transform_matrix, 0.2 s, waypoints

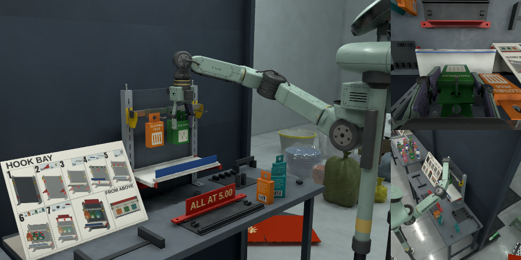R 772 277 305, 0 0 -100, 1 100 0, 65. Base. Camera -335 1269 575, 71 -68 -19, -69 -72 0
matrix: -1.000 0.007 0.003 0.772 0.007 1.000 0.003 0.277 -0.003 0.003 -1.000 0.305; gripper: 0.065
base: 0.000 0.000 0.000

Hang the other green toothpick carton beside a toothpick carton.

gripper: 0.078
